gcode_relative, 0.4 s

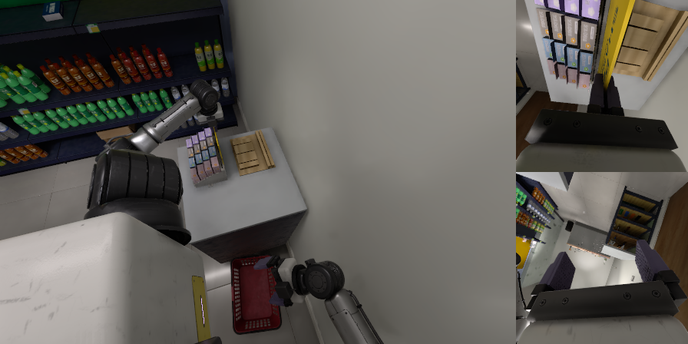R 209 72 241, -71 19 -67, 18 -88 -44, 94. L 155 673 256, 0 5 -100, 100 1 0, 2. Base. Head 74 60. Camera 178 64 895, 13 48 -87, 96 -27 0

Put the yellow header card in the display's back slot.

T2 G91 G1 X-8.2 Y-0.4 Z-9.2 A0.0 B0.0 C0.0 S3.0
